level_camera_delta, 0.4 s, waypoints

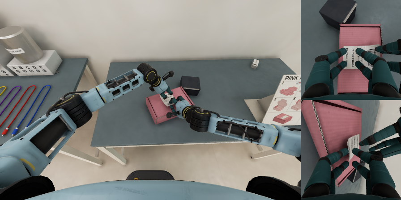R 130 543 353, -24 63 74, -19 -78 60, 7, tips 19 -13 130, 19 11 131, -19 10 131, -19 -12 131. L 94 534 427, 50 84 20, 36 1 -93, 20, tips 19 18 131, 19 -18 131, -19 -18 131, -19 18 131. Base. Head 0 55. Camera 1462, 0 82 57, 100 0 0

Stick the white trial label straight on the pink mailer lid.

R500502499500500500501t500501500i500500500m500499499r500500500 L519529505501500500501t500500500i500500500m500500501r500500500 B500500500 E501500
